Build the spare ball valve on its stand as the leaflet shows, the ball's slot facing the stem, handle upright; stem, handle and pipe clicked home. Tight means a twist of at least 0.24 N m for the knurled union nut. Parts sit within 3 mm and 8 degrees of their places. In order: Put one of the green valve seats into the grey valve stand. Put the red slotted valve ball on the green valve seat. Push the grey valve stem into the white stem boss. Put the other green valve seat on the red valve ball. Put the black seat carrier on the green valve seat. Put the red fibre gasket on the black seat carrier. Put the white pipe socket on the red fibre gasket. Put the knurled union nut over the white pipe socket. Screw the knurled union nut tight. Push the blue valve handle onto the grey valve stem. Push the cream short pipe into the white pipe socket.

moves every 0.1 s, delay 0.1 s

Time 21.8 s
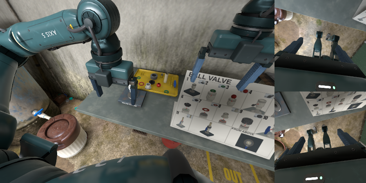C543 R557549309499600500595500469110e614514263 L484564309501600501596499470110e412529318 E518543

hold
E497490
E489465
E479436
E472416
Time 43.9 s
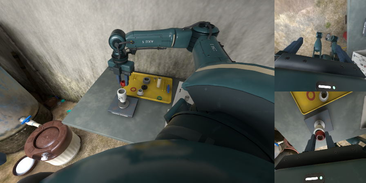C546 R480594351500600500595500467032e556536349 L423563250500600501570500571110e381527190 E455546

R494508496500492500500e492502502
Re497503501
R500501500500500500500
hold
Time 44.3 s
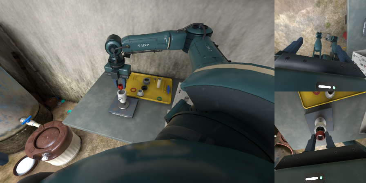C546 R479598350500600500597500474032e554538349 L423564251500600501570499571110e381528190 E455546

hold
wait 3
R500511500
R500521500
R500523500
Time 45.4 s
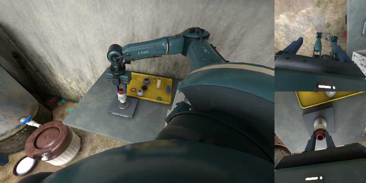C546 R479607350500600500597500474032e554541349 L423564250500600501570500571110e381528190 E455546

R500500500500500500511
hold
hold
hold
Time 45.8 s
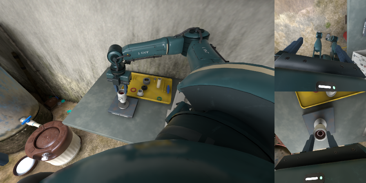C546 R479607350500600500597500474043e554541349 L423564250500600501570500571110e381528190 E455546

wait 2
R504491506501507500476
R509483514501515500500
R516484524502525500500
R522491532504532500500
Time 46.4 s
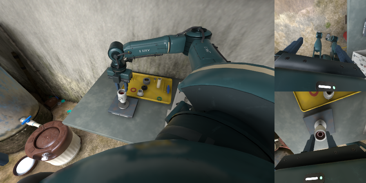C546 R481602353500600501592501461028e557539349 L423564250500600501570499571110e381528190 E455546

R525496535505538500500
R524500533505540501500
R524503531505541502500
R523503530506541502500e513499496
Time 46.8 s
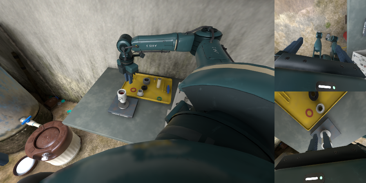C546 R491601367502600507558505419019e565540346 L423564250500600501570499571110e381528190 E455546

R522504528506541503500e512499497
R521505526506541504500e511500496
R521506525506541504500e511502496
R522505525506541505500e510501496
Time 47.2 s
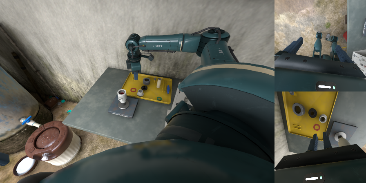C546 R500603379503599514503514401019e569540345 L423565250500600501570499571110e381528190 E455546

R522506524506541506500
R522507523507541506500
R522509523507541506500
R523510523507540507500
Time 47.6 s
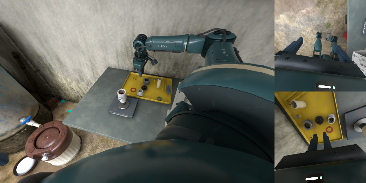C546 R509606389505598520446520418019e573541343 L423564250500600501570499571110e381528190 E455546

R525510522507540508500
R526512521507540509500
R528514522508540509500
R528517521508539510500
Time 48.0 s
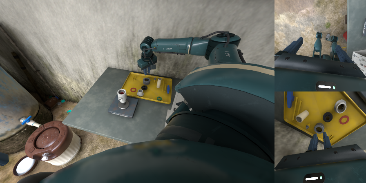C546 R520611398507596526408516464019e577542341 L423564250500600501570499571110e381528190 E455546

R529521520508537510500
R529525518507534509500
R523526514506527507500
R514524509504518505500
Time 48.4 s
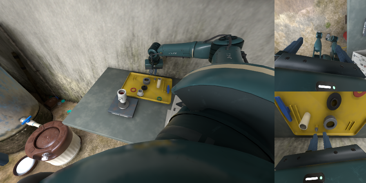C546 R532620407509595531401504515019e579544340 L423564250500600501570499571110e381528190 E455546

R506515504502509503500
R502506501501503501500
hold
R500500500
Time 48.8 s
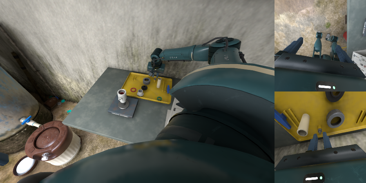C546 R534625408509594533404500528019e578545340 L423564250500600501570499571110e381528190 E455546

hold
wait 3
R501507503
R502514506500499500500
R503517506e492502505
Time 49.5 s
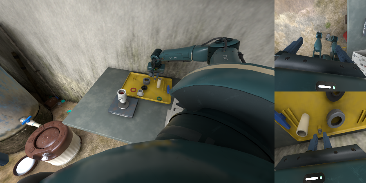C546 R535628409510594533404500527019e577546341 L423564250500600501570499571110e381528190 E455546

R502513505
R500506503
R500503501
hold
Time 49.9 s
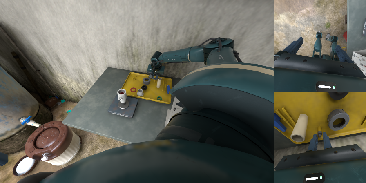C546 R535631411509594533404500526019e575546342 L423564250500600501570499571110e381528190 E455546

hold
R500500500500500500481
hold
hold
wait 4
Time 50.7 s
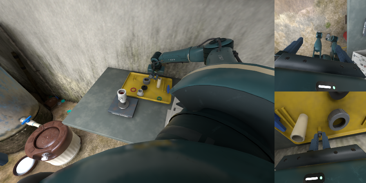C546 R535631411509594533404500526005e575546342 L423564250500600501570500571110e381528190 E455546

hold
hold
hold
R500484500
R500467499500499500500
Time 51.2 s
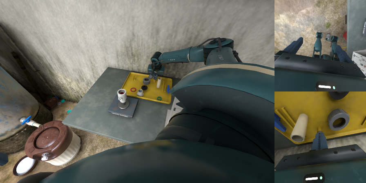C546 R535629411509594533404500526004e575546341 L423564250500600501570500571110e381528190 E455546

R498457497500496499500
R495459491499491497500
R487460478498481493500
R480463465497471489500
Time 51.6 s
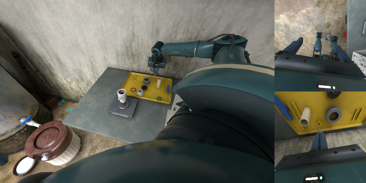C546 R533612406509594533401505512004e582542338 L423564250500600501570500571110e381528190 E455546

R476470458496464487500
R475478456495462486500
R475485456495461486500
R476490458496460486500
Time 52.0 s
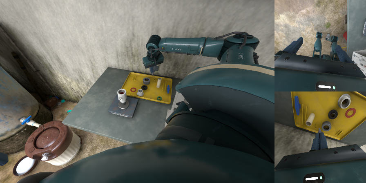C546 R523601389509594533411523460004e584541336 L423564250500600501570500571110e381528190 E455546

R477493459496460486500
R477496460495460486500
R477498462495460486500
R477500463495461486500e486497510
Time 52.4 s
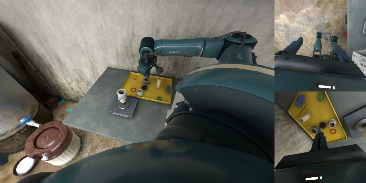C546 R513599372509594533454534418004e582541338 L423564250500600501570500571110e381528190 E455546

R478502463497461485500e483497512
R478504464499461484500e478499514
R479505466504463482500e471502516
R479505468508465481500e462502518
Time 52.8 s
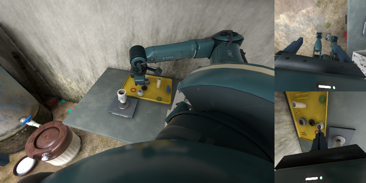C546 R504601357511591539513537408004e573541343 L423564250500600501570500571110e381528190 E455546

R479506470512467479500e451502520
R479507471514469476500
R479508471516472474500e421503516
R479509471516475473500e405494508
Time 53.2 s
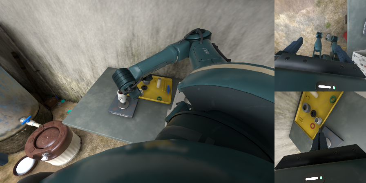C546 R496603344517577562563540434004e547542350 L423564250500600501570500571110e381528190 E455546

R479510473516479473500e400491497
R480510476515483474500e399486482
R479512476514485474500e399487467
R476515475513486474500e405495453
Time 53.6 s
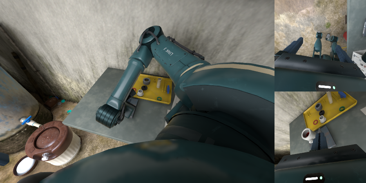C546 R488608334522552583590522462004e505537344 L423565250500600501570500571110e381528190 E455546

R476517478511489476500e424505451
R478513489507493483500e450503459
R485509499504496490500e474499476
R492504502e490498490
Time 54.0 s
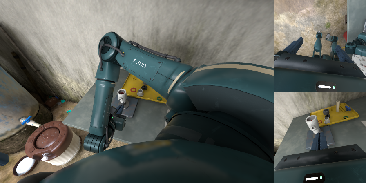C546 R479613329524534591597501474004e482538327 L423564250500600501570500571110e381528190 E455546

hold
R500500499499500500500
hold
R500500500
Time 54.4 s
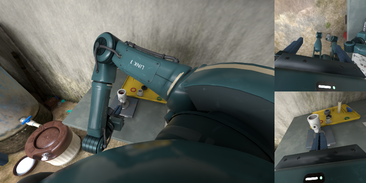C546 R479613329524535591597500475004e482538326 L423564250500600501570500571110e381528190 E455546

hold
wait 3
R493500504
R488500508
R489500509
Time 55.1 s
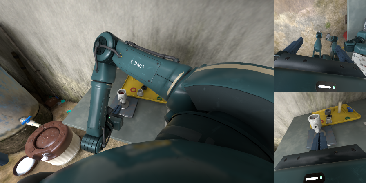C546 R476613331524535591597500474004e482537326 L423564250500600501570500571110e381528190 E455546

R495500508
R499500507
R501500507
R502500509
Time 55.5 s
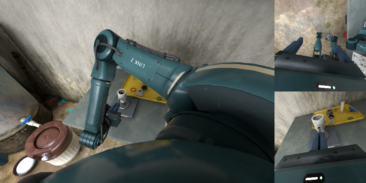C546 R475613334524535591597500475004e483536327 L423564250500600501570499571110e381528190 E455546

R503500510
R504500511
R503500512
R502500508
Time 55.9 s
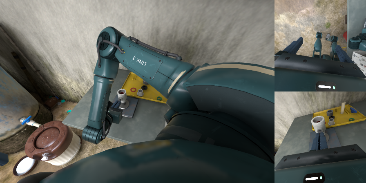C546 R476613338524535591597500475004e485535329 L423564250500600501570499571110e381528190 E455546

hold
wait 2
R501501505
R502501508
R503502510
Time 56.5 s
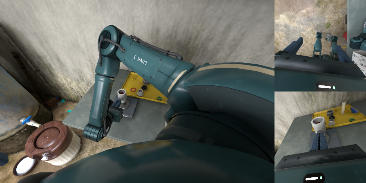C545 R476613339524535591597500475004e485534330 L423564251500600501570499571110e381528190 E455546

R503502512
R504502513
R504502514
hold
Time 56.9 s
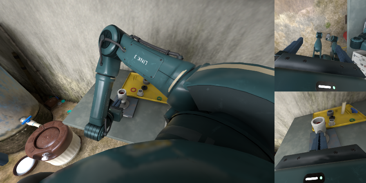C545 R476613340523536591597500475004e486534331 L423564251500600501570499571110e381528191 E455546

hold
hold
hold
R502501506
R501500501
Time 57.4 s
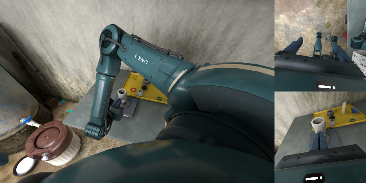C545 R477613340523536591597500475004e486534331 L423564251500600501570499571110e381528191 E455546

R500499499
R500499498
hold
hold
R500499498501500499513
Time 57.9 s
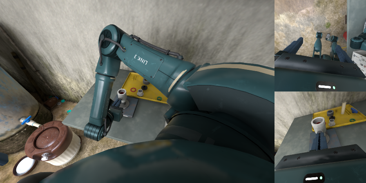C546 R476613339523535591597500475004e485534330 L423564250500600501570500571110e381528190 E455546

hold
hold
hold
hold
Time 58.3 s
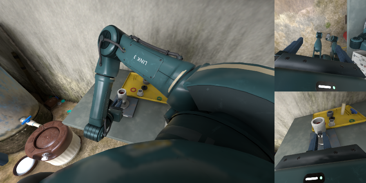C546 R476613339524534591597500475017e485534329 L423564250500600501570500571110e381528190 E455546

hold
R498499486497500501531
R497497474494500502500
R504491473490500503500
R516486483486500504500
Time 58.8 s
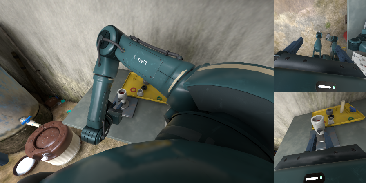C546 R476612332523540589597500475035e485533329 L423564250500600501570499571110e381528190 E455546

R530484499479501506500
R540485511474501507500
R541490517472500507500e595459535
R538496518473500507500e604469524
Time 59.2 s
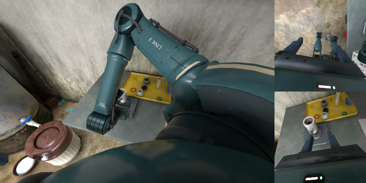C546 R489606332519567572597500475048e513517343 L423564250500600501570499571110e381528190 E455546

R535499517474500507500
R532501516476501506500e613508503
R528503516478500506500e607529493
R527505517480500505500e593541483
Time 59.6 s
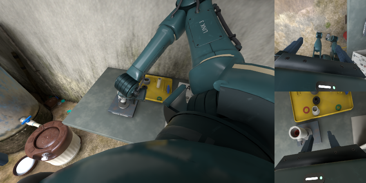C546 R503606340511590543597500475048e558519345 L423564250500600501570499571110e381528190 E455546

R528507518480500505500e581547474
R533511522478500505500e571555466
R539515526477500505500e556553463
R544523530482500504500e539539467 Le500500499
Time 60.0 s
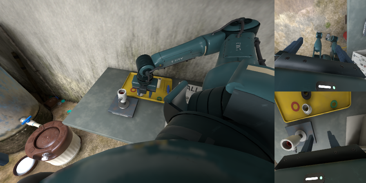C546 R515609348503599513597500475048e589540333 L423564250500600501570499571110e381528190 E455546

R545528534491500503500e524519477
R544535533497500500500e514502487
R538538530e504495497
R526537522e498494504
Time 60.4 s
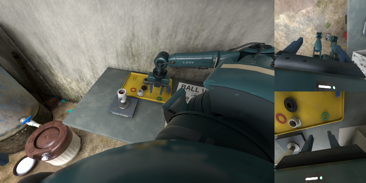C546 R533622362500600499597500474048e596544326 L423564250500600501570499571110e381528190 E455546

R514531513e493496509
R505521506
R501509502
hold
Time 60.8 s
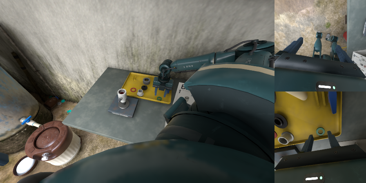C546 R539633367500600500597500474048e593543328 L423564250500600501570500571110e381528190 E455546

hold
hold
hold
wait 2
R500508499
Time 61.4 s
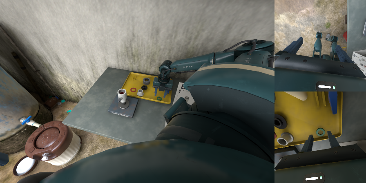C546 R539633367500600500597500474048e593543328 L423564250500600501570500571110e381528190 E455546

R500515498
R500517498
R500514499
hold
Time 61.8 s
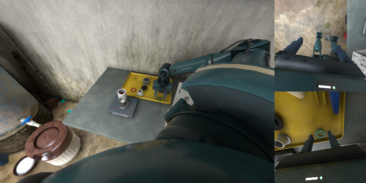C546 R539638366500600500597500475048e591543330 L423564250500600501570500571110e381528190 E455546

R500503500
hold
R500500500
R500500500500500500460
R500500500500500500460
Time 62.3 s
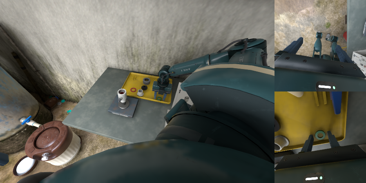C546 R539640366500600500597500474048e591543331 L423564250500600501570500571110e381528190 E455546

R500500500500500500460
R500500500500500500464
hold
hold
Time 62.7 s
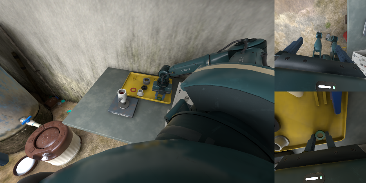C546 R539640366500600500597500474033e591543331 L423564250500600501570500571110e381528190 E455546

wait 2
R500483500
R498466500
R487455497
R473453493
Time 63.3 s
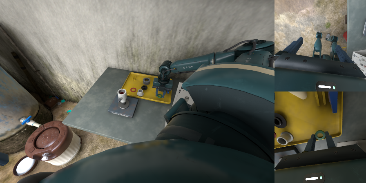C545 R537629366500600500597500474033e594543327 L423564251500600501570500571110e381528190 E455546

R458453490
R448456487
R441461485
R438464484
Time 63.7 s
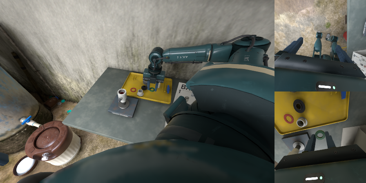C546 R517610360500600500597500474033e586540335 L423564250500600501570500571110e381528190 E455546

R437467484500500500500
R436470483
R439478484
R446486486
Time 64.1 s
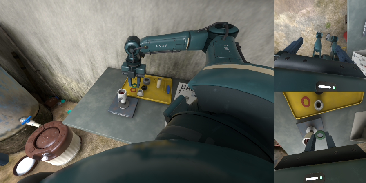C546 R491598353501600500597499474033e565534346 L423564250500600501570500571110e381528190 E455546

R462499490
R477509494
R490510498
hold
